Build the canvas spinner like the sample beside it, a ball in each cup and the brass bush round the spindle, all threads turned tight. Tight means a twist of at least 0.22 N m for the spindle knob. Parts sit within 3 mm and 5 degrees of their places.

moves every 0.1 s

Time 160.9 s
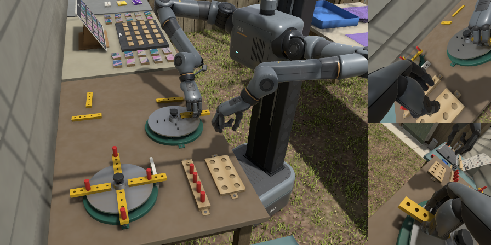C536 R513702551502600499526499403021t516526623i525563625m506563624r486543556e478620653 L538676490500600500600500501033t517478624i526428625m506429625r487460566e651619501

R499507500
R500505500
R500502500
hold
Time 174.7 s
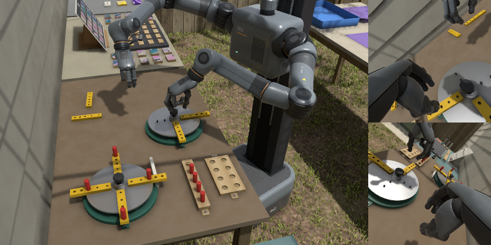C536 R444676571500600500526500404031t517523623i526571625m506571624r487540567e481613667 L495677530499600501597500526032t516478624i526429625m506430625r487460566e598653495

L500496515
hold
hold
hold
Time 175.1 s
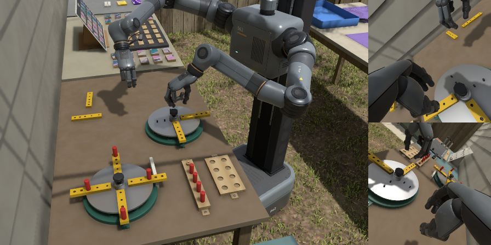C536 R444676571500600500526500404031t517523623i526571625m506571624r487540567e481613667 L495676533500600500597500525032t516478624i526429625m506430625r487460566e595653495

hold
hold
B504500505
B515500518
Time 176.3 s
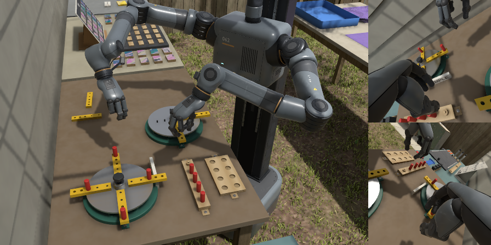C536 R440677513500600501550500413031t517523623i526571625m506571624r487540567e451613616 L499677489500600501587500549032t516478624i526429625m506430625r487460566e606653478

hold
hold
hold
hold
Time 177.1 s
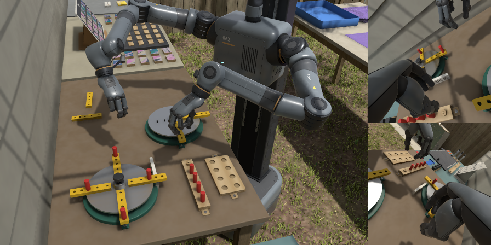C536 R440676514500600500549500413031t517523623i526571625m506571624r487540567e452613617 L499676491500600500587500549032t516478624i526429625m506430625r487460566e605653479

R491500513500502500500t500497501i500503500m500503501
R482500528500506500500t500493501i501506500m500506501
R474500541500514500500t500494500
R469500549500521500500
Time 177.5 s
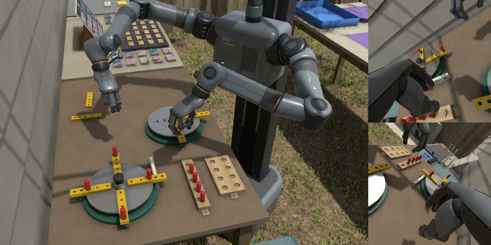C536 R431676528500600500536500407042t517517624i526576625m506576625r487540567e453613627 L499676491500600500587500549032t516478624i526429625m506430625r487460566e606653479

R467500552500527500500
R468500552500531500500
R468500552500534500500
R467500551500536500500
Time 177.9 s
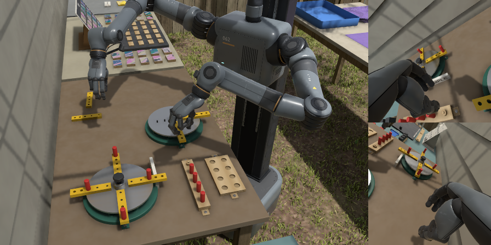C536 R419676548500600500494500400043t517517623i526577625m506577625r487540567e460610649 L499676491500600500587500549032t516478624i526429625m506430625r487460566e605653479

R467500551500537500500
R468500550500538500500
R468501550500538499500
R467501550500538500500
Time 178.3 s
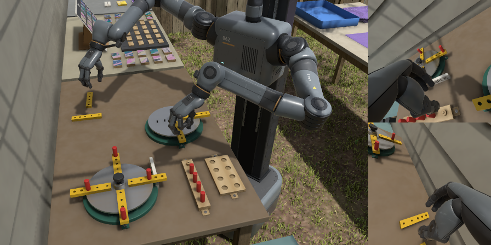C536 R403676574500600500435500424044t517517623i526577625m506577625r487540567e469609663 L499676491500600500587500549032t516478624i526429625m506430625r487460566e605653479

R467504551500537500500
R468510550500535500500e509501510
R470521546500532500500e502504504
R473533539500528500500
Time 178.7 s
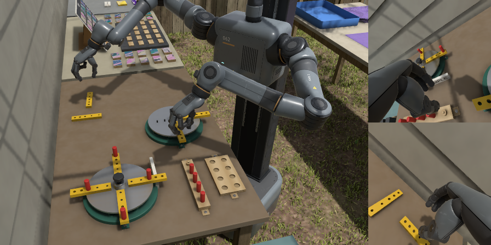C536 R390682595500600499406500465044t517517623i526577625m506577625r487540567e473610668 L499676491500600500587500549032t516478624i526429625m506430625r487460566e605653479

R482546526501522500500
R491553513501515500500
R496545504500508501500
R499532501
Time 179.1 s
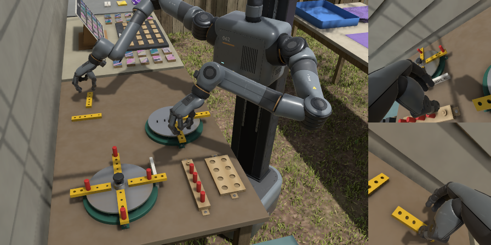C536 R386702601500600500401500484044t517517623i526577625m506577625r487540567e468612663 L499676491500600500587500549032t516478624i526429625m506430625r487460566e605653479

R501517500
hold
hold
hold
R500507500t500506500i500495500m500494499
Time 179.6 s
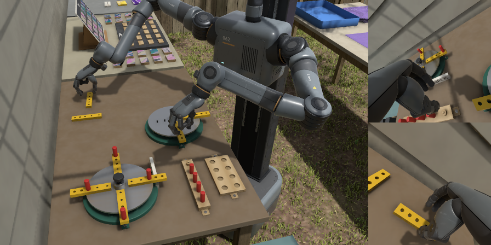C536 R386705601500600500401500483044t517517623i526577625m506577625r487540567e467613662 L499676491500600500587500549032t516478624i526429625m506430625r487460566e605653479

R501515501
R501518501500499500500i500495500m500495500
R500516501t500504500i500495500m500496500
R500512500t500503500i500495500m500496500
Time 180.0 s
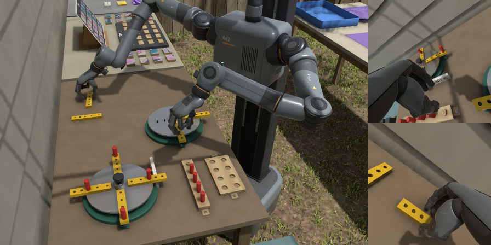C536 R386711601500600500401500483032t517522623i526571625m506571624r487540567e465615660 L499676491500600500587500549032t516478624i526429625m506430625r487460566e605653479

R501508500t500503500i500495500m500495500
R500504500t500503500i500495500m500495500
R500501500t500504500i500495500m500495500
Rt500499500i499495500m500498500
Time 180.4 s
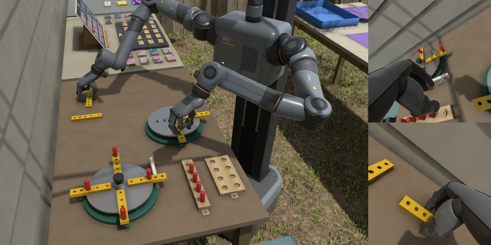C536 R386714601500600500401500483024t517525624i525565625m506565625r487540567e464616659 L499676491500600500587500549032t516478624i526429625m506430625r487460566e605653479

Rt500504499i500498499
Rt501512497i500495498m500496498r500500498
Rt502520495i499493498m500492497r500500497
Rt502520494i499491497m500492496
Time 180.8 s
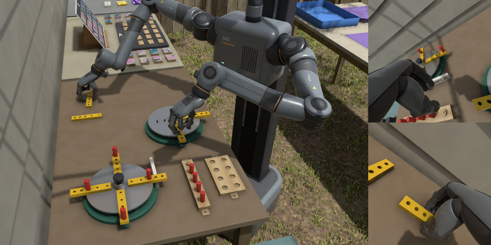C536 R386714601500600500401500483021t517526623i525564625m506564624r487540565e464616659 L499676491500600500587500549032t516478624i526429625m506430625r487460566e605653479

R500497500500499500500t502519495i499490497m500491496r500500497
R501484500500495500500i499489497m500490496r500500497
R505470499500490500500r500500497
R518464495500478500500i499490497m500491497r500500497
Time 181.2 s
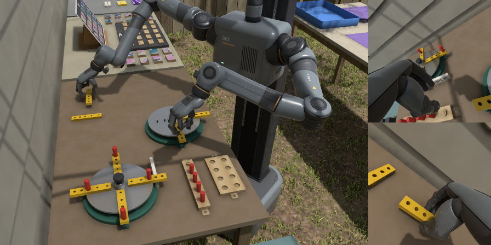C536 R387708601500600500403500475021t517527623i525564625m506564624r487540561e467613662 L498676491500600500587500549032t516478624i526429625m506430625r487460566e605653479

R532467491501468500500
R537477488500464500500r500501497
R537488488500464500500e516495513
R535495489500465499500e511499509
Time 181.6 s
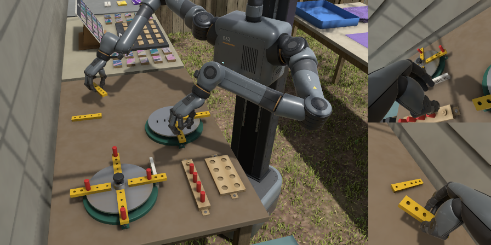C536 R402697596499600500428500431021t517527623i525564625m506564624r487541558e476609670 L499676491500600500587500549032t516478624i526429625m506430625r487460566e605653479

R534498489501466499500r500501499e506501506
R534499489501465499500
R535499488500462499500
R535500488500461499500
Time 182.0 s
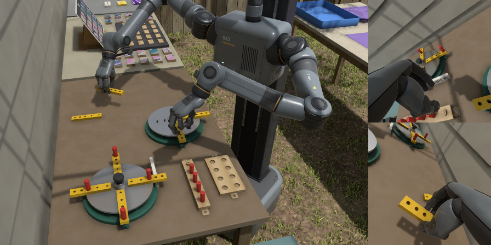C536 R416696592499600501473500404021t517527623i525564625m506564624r487542557e478610672 L499676491500600500587500549032t516478624i526429625m506430625r487460566e605653479

R534500488500461499500
R534500489500461499500
R533500490500461499500
R533500490501461499500
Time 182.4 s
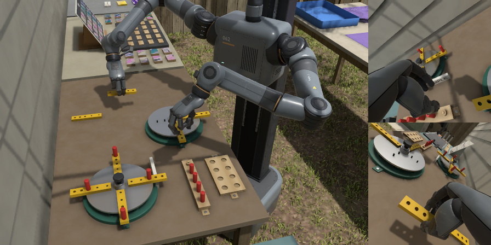C536 R431696587499600500531500405021t517527623i525564625m506564624r487542557e474610668 L499676491500600500587500549032t516478624i526429625m506430625r487460566e605653479

R534501490501461499500
R535501489501461499500
R535500489501462499500
R536500489501462500500
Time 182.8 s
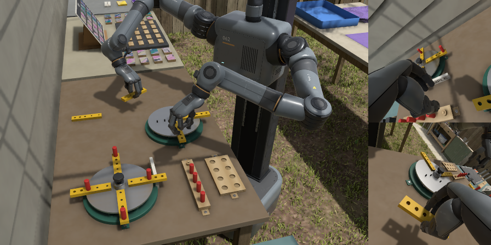C536 R446696582500600500579500438021t517527623i525564625m506564624r487542557e467610660 L499676491500600500587500549032t516478624i526429625m506430625r487460566e605653479

R538501489500462500500
R540500487500462500500
R543500486501462500500e484497468
R548500485501465500500
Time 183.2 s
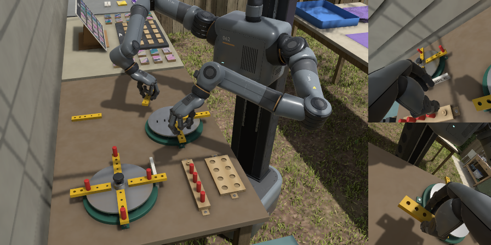C536 R461696577499600500599500485021t517527623i525564625m506564624r487542557e460610649 L499676491500600500587500549032t516478624i526429625m506430625r487460566e605653479

R553501483501470500500
R547503486500480500500
R535505490500491499500
R521505494
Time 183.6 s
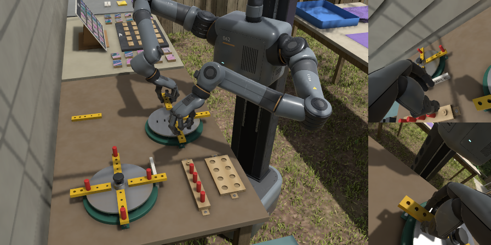C536 R484698569500600501597500525021t517527623i525564625m506564624r487542557e455609637 L499676491500600500587500549032t516478624i526429625m506430625r487460566e605653479

hold
hold
R500500500
hold
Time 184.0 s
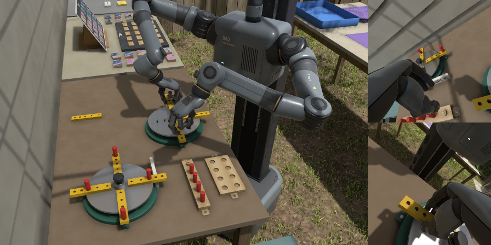C536 R486698569500600500597500524021t517527623i525564625m506564624r487542557e455609636 L499676491500600500587500549032t516478624i526429625m506430625r487460566e605653479

R500501499
R499503498e500497495
R498505498501500499500e499498492
R498505498502499499500e497503492
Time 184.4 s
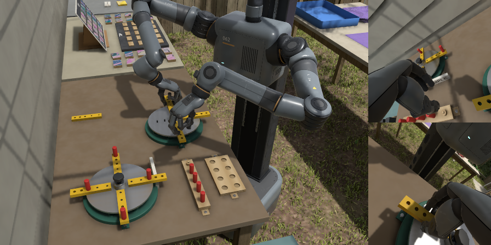C536 R485700568501600501597499524021t517527623i525564625m506564624r487542557e455609634 L499676491500600500587500549032t516478624i526429625m506430625r487460566e605653479

R499505498e498502493
R499505499
R500504500
R501505500
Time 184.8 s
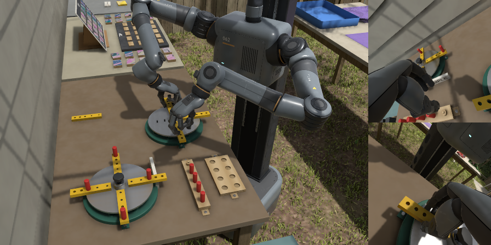C536 R485702568501600502597498525021t517527623i525564625m506564624r487542557e454610632 L499676491500600500587500549032t516478624i526429625m506430625r487460566e605653479

R500506500
R499505500
R500503500
hold
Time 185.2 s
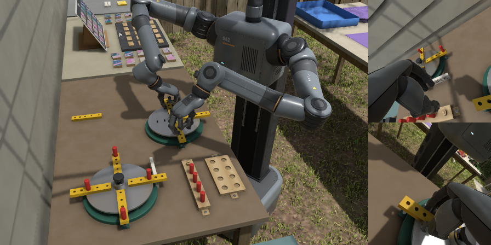C536 R485704568501600502597498525021t517527623i525564625m506564624r487542557e454611631 L499676491500600500587500549032t516478624i526429625m506430625r487460566e605653479

hold
hold
Rr500501499 L501500498t500499500
Rt501509498i500495499m500496499 L506500487t500501500i500499500m500498500
R500501500t500499500i500501500m500500501r500499500 L512501475
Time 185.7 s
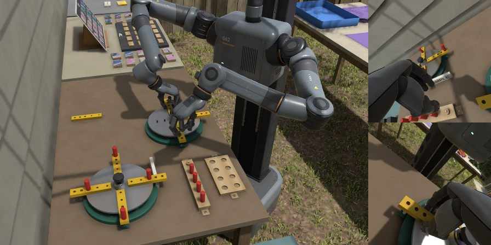C536 R485704568501600502597498525021t517526623i525564625m506564625r486543556e454611631 L500676487500600500587500549033t516478624i526429625m506429625r487460566e607653479

Rm500501500r500499501 L517508465m500499500
Rt500499500i500502500m500502500 L518517462500499500500
Rt500498500i500502500m500503500 L513530471
Rt500497500i500503500m500503500 L508539483500499500500
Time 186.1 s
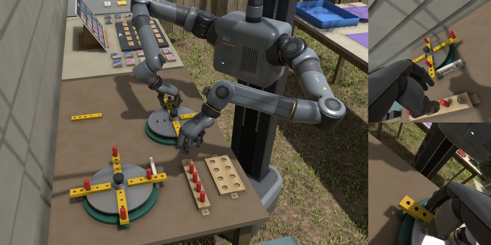C536 R485704568501600502597498525026t517524623i525567625m506566625r487542557e454611631 L507686473500600500587500549034t516478624i526428625m506428625r487460566e617654480

Rt500490500i501510500m500511500r500499504 L504537492
Rt500487500i501510500m500514499r500499505 L501527498
R500498500t500488500m500513499r500499505 L500515501
R500494500t500491500m500506500r500499505
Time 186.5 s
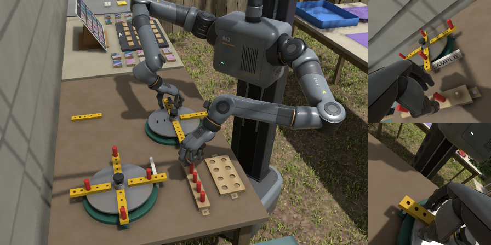C536 R485703568501600502597498525050t517512623i526577625m506581624r487541563e454611631 L507696472500600500587500550034t516478624i526428625m506428625r487460566e619659482

R500489500t500499500m500499500r500499504
R498486500t500505501m500496501r500500503 L500499500
R489482500t500506500
R476479499500503499500m500498500
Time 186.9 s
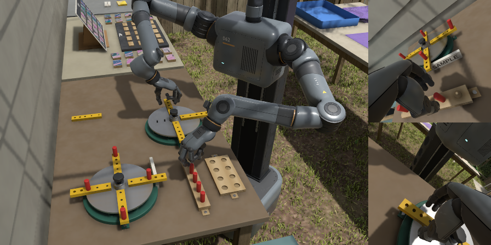C536 R482696567501600502597498525046t517515624i526577625m506578625r487540566e455609634 L507696472500600500587500550034t516478624i526428625m506428625r487460566e619659482

R460485497500512499500
R448493496500520500500
R442498497500527500500
R442500497500532501500e503500510
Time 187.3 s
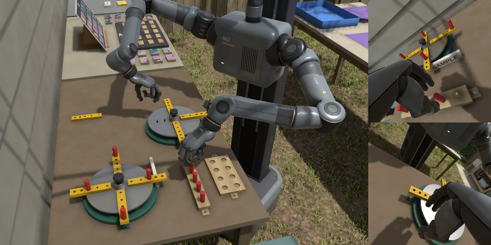C536 R458694566503600501600497491044t517516623i526577625m506577624r487540566e456610639 L507696472500600500587500550034t516478624i526428625m506428625r487460566e619659482

R444500497500535501500
R446499497500536501500
R447500497500536501500
R448500496499536501500
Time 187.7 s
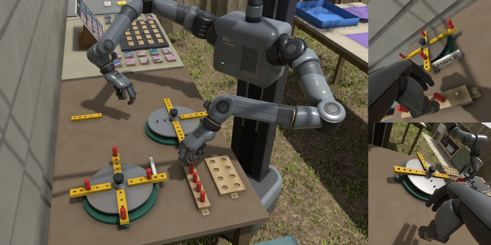C536 R434694565502600501580499440044t517516623i526577625m506577624r487540566e457611642 L507696472500600500587500550034t516478624i526428625m506428625r487460566e619659482

R446500496499536501500
R445500496500535501500e498500495
R444500496500533501500
R443502495500530502500
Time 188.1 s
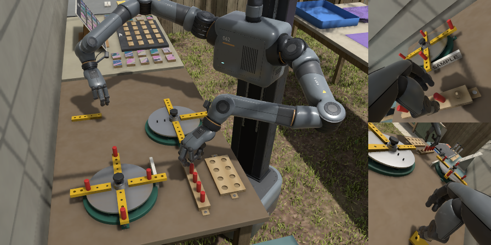C536 R409694564501600500539499408044t517516623i526577625m506577624r487540566e456611640 L507696472500600500587500550034t516478624i526428625m506428625r487460566e619659482

R447511496500522502500
R455520496500514501500e489521476
R473525497500507501500e491524484
R491525498e496518493
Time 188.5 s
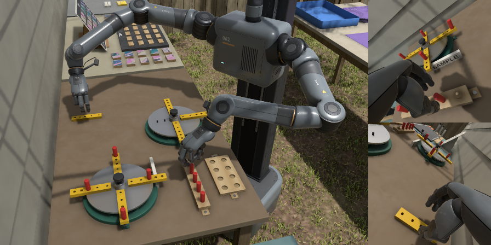C536 R393703563501600500521500402044t517516623i526577625m506577624r487540566e452619632 L507696472500600500587500550034t516478624i526428625m506428625r487460566e619659482

R499515499500500501500e498510497
hold
hold
hold
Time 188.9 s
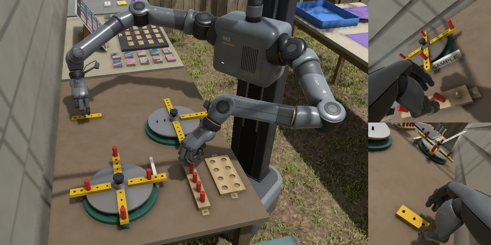C536 R393705563500600500521500402044t517516623i526577625m506577624r487540566e451622631 L507696472500600500587500550034t516478624i526428625m506428625r487460566e619659482

R500509500t500502500i500497500m500497500
R500517500t500504500i499494500m500495500e499513500
R500519500500501500500t500504500
R500517501t500504500i499494500m500495500
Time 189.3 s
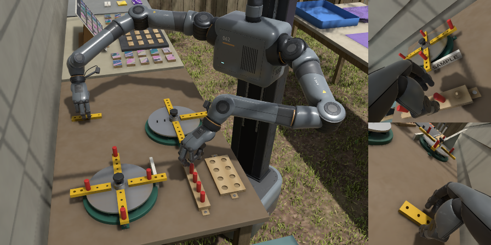C536 R393711563500600500521500402036t517520623i526571625m506572624r487540566e451626631 L507696472500600500587500550034t516478624i526428625m506428625r487460566e619659482

R501513500t500504500i499494500m500495500
R501509500i499494500m500495500e500508501
Rt500504500i499494500m500495500
R500501501t500504500i499494499m500495500
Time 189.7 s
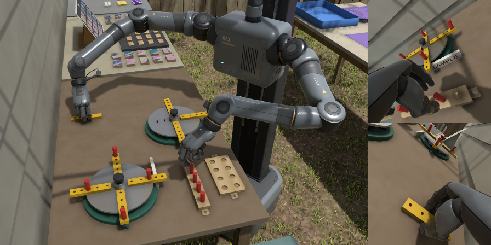C536 R393714563500600500521500402025t517523623i525565625m506566624r487540566e451629631 L507696472500600500587500550034t516478624i526428625m506428625r487460566e619659482

Rt500504500i499493499m500495500
Rt500499500i500498499m500495500
Rt500503499i500498499m500499499
Rt501512497i500495498m500497498r500500498
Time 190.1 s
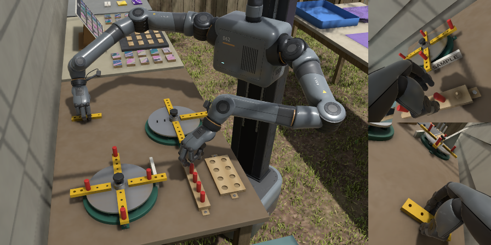C536 R393715563500600500521500402023t517523624i525563625m506563625r487540566e451628631 L507696472500600500587500550034t516478624i526428625m506428625r487460566e619659482

Rt502520495i499491497m500494497r500500497
R500498499t502521495i499490497m500492497
R501486499r500500497
R504473499i499489497r500500497
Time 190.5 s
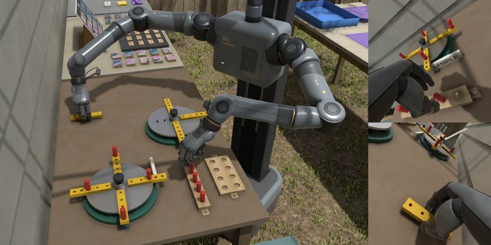C536 R394711563500600500520500402021t517526623i525563625m506563624r487540562e451627631 L507696472500600500587500550034t516478624i526428625m506428625r487460566e619659482

R519466495
R536468490500499500500r500500497
R547477486
R552488484500499500500
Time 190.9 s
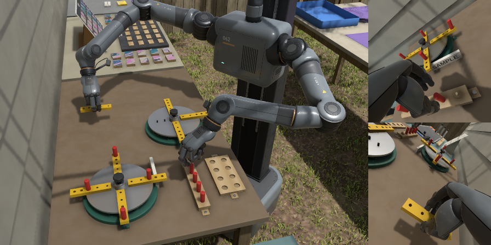C536 R410699558499600500521500402021t517526623i525563625m506563624r487541559e455618641 L507696472500600500587500550034t516478624i526428625m506428625r487460566e619659482

R555495483r500501498
R556499483500499499500e507489511
R556500483
R556500483500499500500r500501499
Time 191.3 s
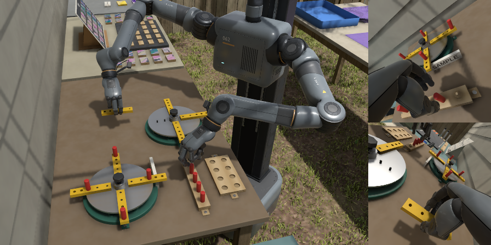C536 R434698550500600500522500403021t517526623i525563625m506563624r487542557e458614647 L507696472500600500587500550034t516478624i526428625m506428625r487460566e619659482

R555501484
R555500484500499499500
R554500484
R551500485499499500500
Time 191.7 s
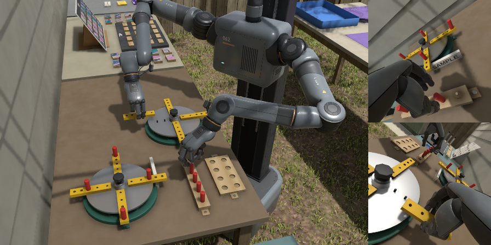C536 R458698543500600500524500403021t517526623i525563625m506563624r487542557e458614647 L507696472500600500587500550034t516478624i526428625m506428625r487460566e619659482

R540500488
R528500491
R513500495
R503500499
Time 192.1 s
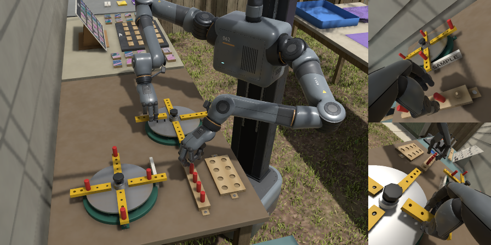C536 R468698539500600500524500403021t517526623i525563625m506563624r487542557e457615645 L507696472500600500587500550034t516478624i526428625m506428625r487460566e619659482

R500500500
hold
R500500500
R501502501500500499500
R501505501
R501506501500501499500
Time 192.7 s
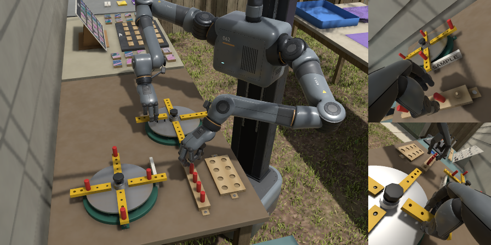C536 R469699540501600500524499403021t517526623i525563625m506563624r487542557e457615645 L507696472500600500587500550034t516478624i526428625m506428625r487460566e619659482

R501505502500501499500
R501505501
R500505500500500499500e499498497
R500505500
